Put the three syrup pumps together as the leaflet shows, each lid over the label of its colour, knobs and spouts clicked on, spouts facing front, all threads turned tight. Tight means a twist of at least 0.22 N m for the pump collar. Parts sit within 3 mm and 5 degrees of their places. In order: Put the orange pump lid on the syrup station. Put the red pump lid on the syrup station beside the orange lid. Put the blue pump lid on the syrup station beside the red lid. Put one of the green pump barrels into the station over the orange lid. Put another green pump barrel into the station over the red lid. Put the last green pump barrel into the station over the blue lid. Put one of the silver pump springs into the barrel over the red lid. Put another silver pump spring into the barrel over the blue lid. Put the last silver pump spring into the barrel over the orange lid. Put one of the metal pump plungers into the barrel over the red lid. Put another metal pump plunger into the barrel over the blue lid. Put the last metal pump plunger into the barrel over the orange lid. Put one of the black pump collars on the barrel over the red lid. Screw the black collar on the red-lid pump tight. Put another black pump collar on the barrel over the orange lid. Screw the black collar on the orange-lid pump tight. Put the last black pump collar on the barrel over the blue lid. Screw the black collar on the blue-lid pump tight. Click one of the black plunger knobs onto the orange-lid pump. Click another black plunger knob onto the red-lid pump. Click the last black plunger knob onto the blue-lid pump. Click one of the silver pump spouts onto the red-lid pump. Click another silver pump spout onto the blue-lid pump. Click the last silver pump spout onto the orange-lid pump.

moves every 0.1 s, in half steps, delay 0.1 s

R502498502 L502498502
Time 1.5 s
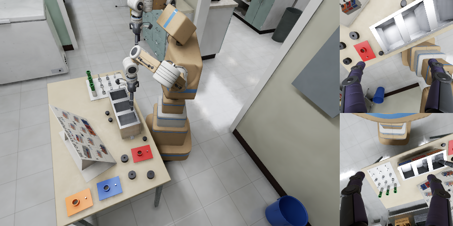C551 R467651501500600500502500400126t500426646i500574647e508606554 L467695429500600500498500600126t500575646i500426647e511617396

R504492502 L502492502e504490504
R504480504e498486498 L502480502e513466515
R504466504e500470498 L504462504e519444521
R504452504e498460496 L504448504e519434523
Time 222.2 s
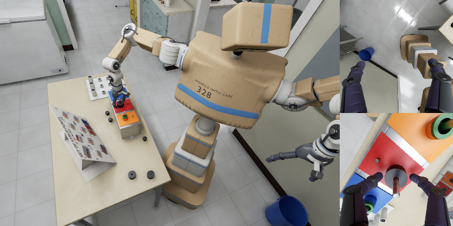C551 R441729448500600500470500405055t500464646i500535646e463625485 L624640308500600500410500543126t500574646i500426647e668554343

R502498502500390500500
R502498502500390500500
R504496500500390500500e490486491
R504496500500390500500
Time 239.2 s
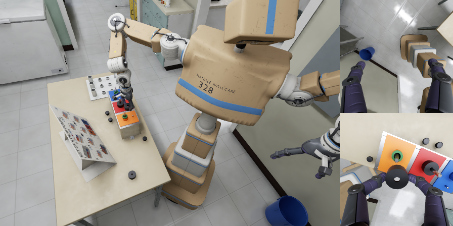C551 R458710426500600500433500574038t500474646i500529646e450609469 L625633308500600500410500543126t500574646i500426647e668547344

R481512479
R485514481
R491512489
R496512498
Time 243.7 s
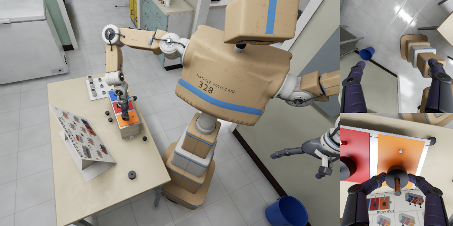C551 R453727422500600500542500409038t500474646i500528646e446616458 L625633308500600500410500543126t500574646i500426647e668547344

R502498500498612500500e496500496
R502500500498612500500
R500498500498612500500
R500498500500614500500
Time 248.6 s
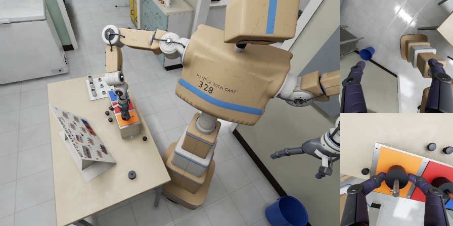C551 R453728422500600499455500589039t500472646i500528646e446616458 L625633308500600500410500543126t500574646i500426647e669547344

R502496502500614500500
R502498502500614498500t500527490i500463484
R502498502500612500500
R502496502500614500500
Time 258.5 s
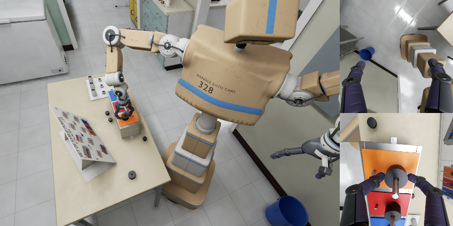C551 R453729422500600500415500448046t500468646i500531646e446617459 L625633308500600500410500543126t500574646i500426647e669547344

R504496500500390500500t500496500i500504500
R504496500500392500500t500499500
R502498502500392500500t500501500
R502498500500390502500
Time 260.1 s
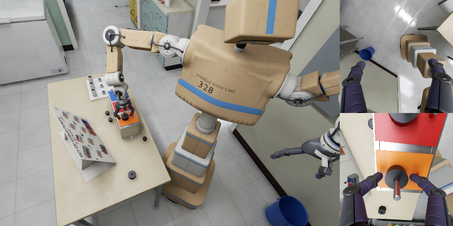C551 R453729422500600499579500561056t500464646i500536646e447617459 L625633308500600500410500543126t500574646i500426647e669547344

R502496500500390502500
R502498500500392502500t500505500i500495500
R502498502500390500500
R502496502500398500500t500505500
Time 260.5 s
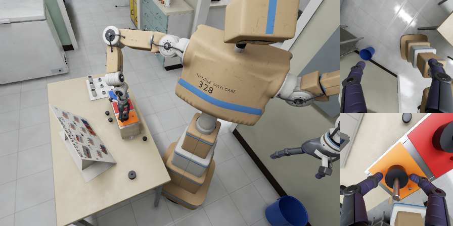C551 R453729422500600499521501598052t500466646i500534646e447617459 L625633308500600500410500543126t500574646i500426647e669547344

R502496500500436502500t500505500i500495500
R502498500500474502500t500505500i500495500
Rt500505500i500495500
Rt500501500i500499500
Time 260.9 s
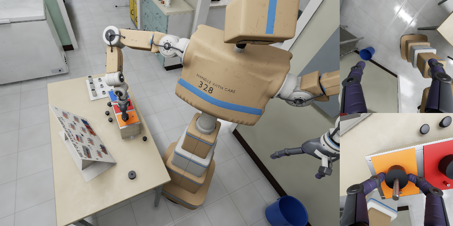C551 R453729422500600499482501598042t500471646i500530647e447618459 L625633308500600500410500543126t500574646i500426647e669547344

R502496502500504500500t500510497i500485496
R502498502500514500500t500520493i500471489
R502498502500526500500t500527489i500462483
R502498502500534500500t500526490i500464484
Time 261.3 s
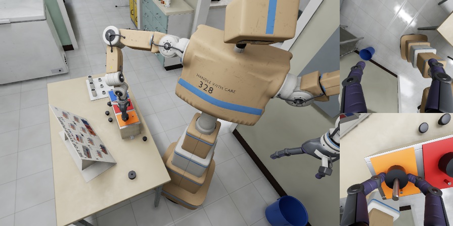C551 R453729422500600499488501599038t500472646i500528646e447618459 L625633308500600500410500543126t500574646i500426647e669547344

R502498502500536500500t500526490i500463484
R502498502500536500500
R502498502500540500500
R502498502500564500500
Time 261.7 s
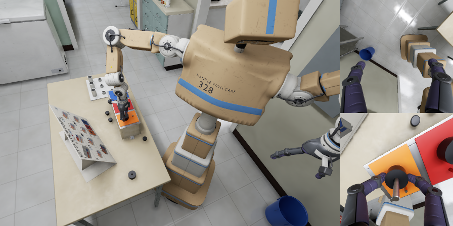C551 R453729422500600499514501599038t500473645i500527646e447618459 L625633308500600500410500543126t500574646i500426647e669547344

R502498500500590500500
R502498500500600500500
R502498500500606500500
R502498500500606500500
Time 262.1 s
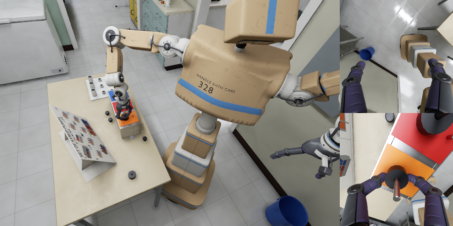C551 R453729422500600500570501572038t500473645i500527646e447618459 L625633308500600500410500543126t500574646i500426647e669547344

R502498500500606500500
R502498500498604500500
R502498500498606500500
R502498500500604498500
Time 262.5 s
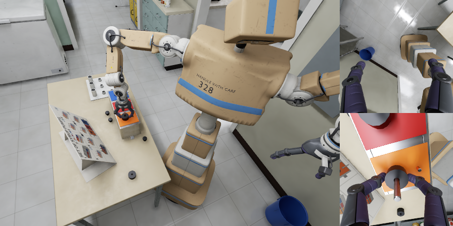C551 R453729422500600499600500494038t500473645i500528646e447618459 L625633308500600500410500543126t500574646i500426647e668547344

R502498500500608498500
R502498500500606500500
R502498500500604500500
R502498500500604500500
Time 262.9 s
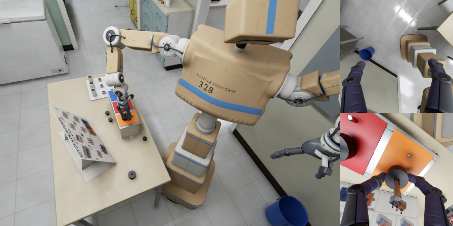C551 R453730422500600500568500427038t500473645i500527646e447618459 L625633308500600500410500543126t500574646i500426647e668547344

R500498500498602500500
R500498500498578500500
R500498500500550500500
R500498500500536500500
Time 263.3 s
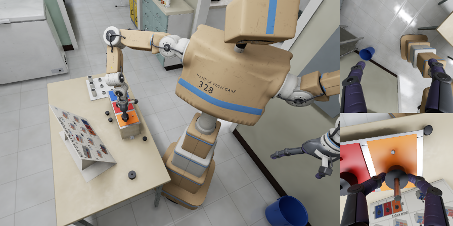C551 R453730422500600500518500402038t500473645i500527646e447619459 L625633308500600500410500543126t500574646i500426647e668547344

R500498500500534500500
R500498500500534500500
R500498500498532500500
R500498500498532500500
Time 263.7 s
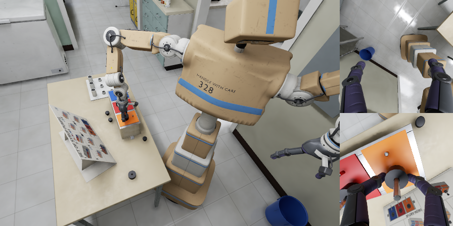C551 R453730422500600500494500400038t500473645i500527646e447619459 L625633308500600500410500543126t500574646i500426647e668547344

R500498500500532500500
R502498502500488500500
hold
hold
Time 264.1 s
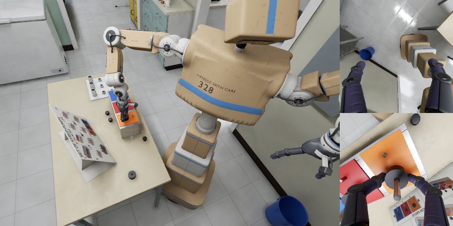C551 R454730422500600500493500400038t500473645i500527646e447619459 L625633308500600500410500543126t500574646i500426647e668547344

hold
hold
R502498500500514500500t500529489i500459481
R502498500500528500500t500529488i500458480
R502498502500522500500
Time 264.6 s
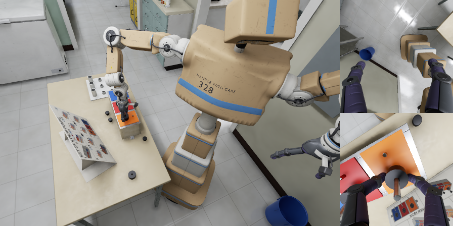C551 R454730422501600500486500401037t500473645i500527646e447619459 L625633308500600500410500543126t500574646i500426647e669547344

hold
hold
Rt500523492i500467487
R500496500t500508498i500488497
Rt500499500i500501500
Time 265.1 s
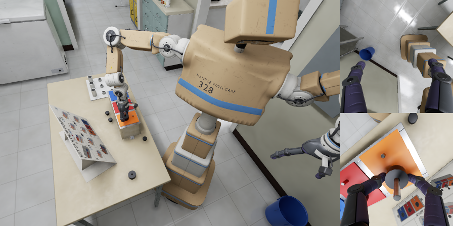C551 R454730422501600500481500402039t500472645i500528646e447619459 L625633308500600500410500543126t500574646i500426647e669547344

Rt500497500i500503500
Rt500495500i500505500
Rt500492500i500507500
Rt500492500
R504496502t500496500
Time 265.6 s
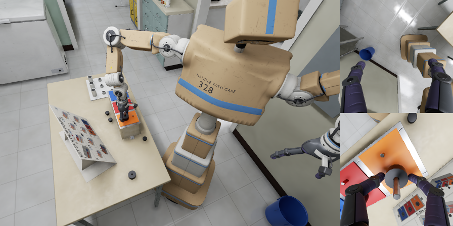C551 R453730422501600500480500402048t500467646i500533646e447619459 L625633308500600500410500543126t500574646i500426647e669547344

hold
hold
hold
hold
R502484500500496500500
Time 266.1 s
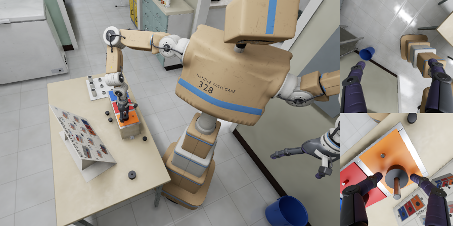C551 R453729422501600500480500402056t500463646i500536646e447618459 L625633308500600500410500543126t500574646i500426647e669547344

R500466498500492500500
R490444493500482502500
R481428487500470500500t500498500i500502500
R468432470500460500500
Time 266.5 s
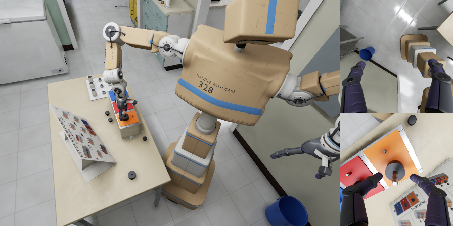C551 R452722421500600500489500401056t500463646i500536646e447614460 L625633308500600500410500543126t500574646i500426647e669547344

R457450452500454500500
R452482429500446500500
R457504409502436500500
R478518397502428502500
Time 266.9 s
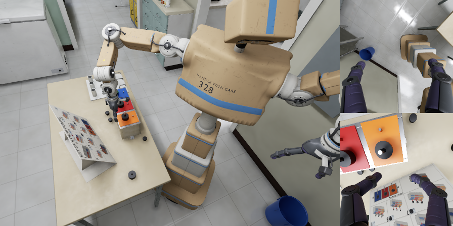C551 R442714409501600499525499403060t500461646i500538646e446615457 L625633308500600500410500543126t500574646i500426647e668547344

R498520390500424502500e496564400
R518522391500420502500e498540392
R532520394500420502500e502520390
R544520400500420502500e510516394
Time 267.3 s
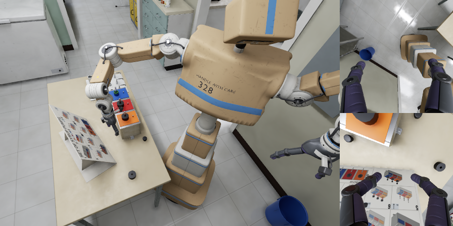C551 R444720384501600500578500437060t500461646i500538646e445629432 L625633308500600500410500543126t500574646i500426647e669547344

R552520401500420502500e518514395
R559520403498422502500e526514395
R568520402498422502500
R573522404498428502500
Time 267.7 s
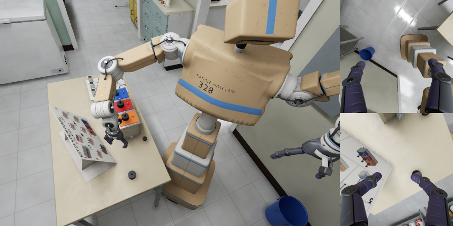C551 R455724363500600500599500489060t500461646i500538646e450632411 L625633308500600500410500543126t500574646i500426647e669547344

R575522410500434502500
R566518426500450500500
R557514439500464500500
R540508458498480500500
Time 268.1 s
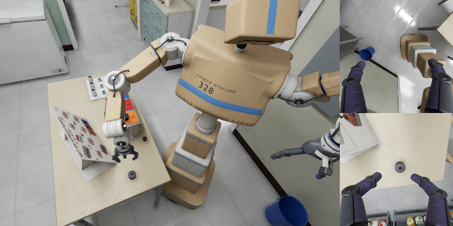C551 R468729347500600501597500525060t500461646i500538646e459635396 L625633308500600500410500543126t500574646i500426647e669547344

R525504475498490500500
R513502491
hold
hold
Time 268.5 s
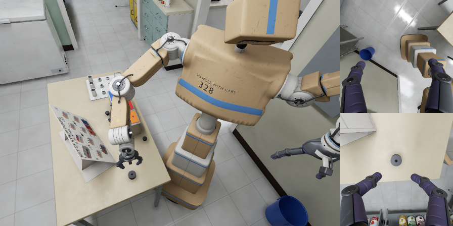C551 R473730342500600500595500532060t500461646i500538646e465636389 L625633308500600500410500543126t500574646i500426647e669547344

hold
hold
R500498504
R498498506
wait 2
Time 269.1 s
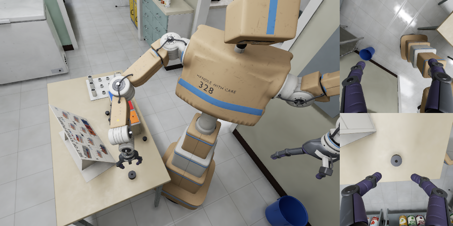C551 R472730343500600500595500531060t500461646i500538646e464636389 L625633308500600500410500543126t500574646i500426647e669547344

hold
R500500502 L500502502
R500512502e504518496 L500512502e494514498
R502528504e502538498 L502528504e496532500
R502542504e504552500 L502542504e496544498
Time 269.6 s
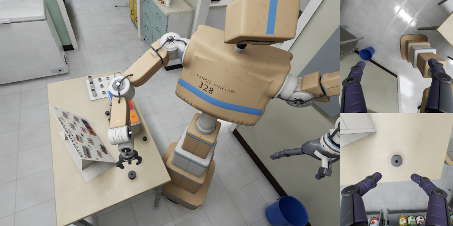C551 R472733342500600500595500532060t500461646i500538646e465640390 L625635308500600500410500543126t500574646i500426647e669550344

R500548502e508554498 L500550504e497546490
R500548502e508552496 L500548502e495546490
R500542502e504546498 L500542502e496542496
R502538504e502546498 L502538502e496542498
